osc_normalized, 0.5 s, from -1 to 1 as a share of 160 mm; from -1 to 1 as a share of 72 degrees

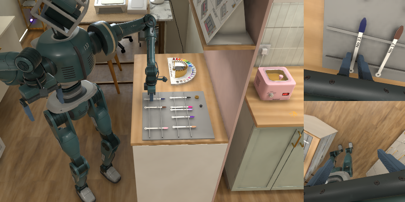R 375 -300 506, 0 0 -100, 0 -100 0, 110. L 245 377 27, 0 0 -100, 70 -71 0, 18. Base. Camera 1137 -554 1191, -51 53 -68, 73 68 -1

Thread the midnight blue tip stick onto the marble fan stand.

[0.000, 0.000, 0.000, 0.000, 0.000, 0.000, -1.00, -0.003, 0.006, 0.025, 0.000, 0.000, 0.000, 1.00, 0.000, 0.000, 0.000]
